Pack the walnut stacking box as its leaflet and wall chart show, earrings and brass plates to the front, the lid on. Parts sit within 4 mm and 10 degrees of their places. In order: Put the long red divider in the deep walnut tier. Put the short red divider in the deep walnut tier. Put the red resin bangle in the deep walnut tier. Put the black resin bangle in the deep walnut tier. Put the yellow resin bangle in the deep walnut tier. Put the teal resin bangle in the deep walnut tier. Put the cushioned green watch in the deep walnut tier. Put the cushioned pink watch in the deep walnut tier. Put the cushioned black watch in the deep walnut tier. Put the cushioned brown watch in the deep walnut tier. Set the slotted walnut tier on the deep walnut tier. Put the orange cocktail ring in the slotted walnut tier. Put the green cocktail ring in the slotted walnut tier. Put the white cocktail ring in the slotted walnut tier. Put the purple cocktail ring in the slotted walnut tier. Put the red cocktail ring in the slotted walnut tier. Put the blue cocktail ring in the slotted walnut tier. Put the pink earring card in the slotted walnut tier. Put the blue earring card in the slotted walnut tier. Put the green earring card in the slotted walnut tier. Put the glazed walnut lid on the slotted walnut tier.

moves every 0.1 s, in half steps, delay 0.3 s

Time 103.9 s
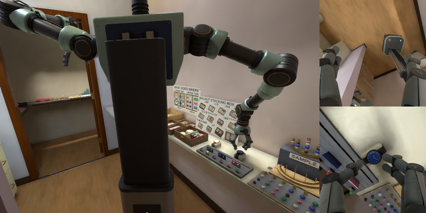C514 R612618449500600500600500501038t500472645i512527646m488527646e608504392 L361484503500600500600500495126t500575645i512426647m488426647e348436426

R499522498
R500512497
R500504497499500498500
hold
Ri500501501
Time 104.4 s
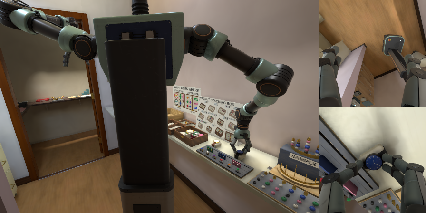C514 R612624449500600500600500501038t500472645i512526646m488527646e602513390 L361484503500600500600500495126t500575645i512426647m488426647e348436426

Ri500497501m500496500
hold
R500502497i500496500m500496500
Ri500495500m500501500
Rm500501500
hold
Rt500502500i500499500m500498500
Rt500506499i500497499m500496499
Rm500495499
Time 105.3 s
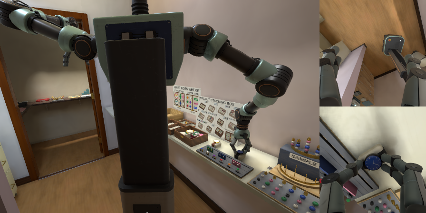C514 R612624449501600500600499502035t500472645i512524646m488524646e602514390 L361484503500600500600500495126t500575645i512426647m488426647e348436426

Rm500496499
R500500497
R500492497
R499480498
R489462508t500505499i500496500m500496500
R476450521t500506498i500495499m500495499
R456448538t500507498i500494499m500494499
R440452553t500508498i500493498m500493498
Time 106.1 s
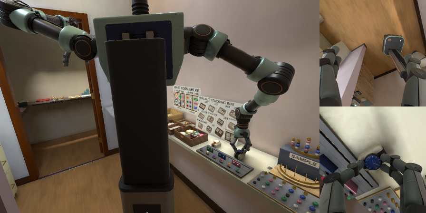C514 R611620449501600500600499501031t500475645i512523646m488523646e605509391 L362484503500600500600500495126t500575645i512426647m488426647e348436426

R427458565
R423470568500502500500
R419474572
R422480569
R420484570
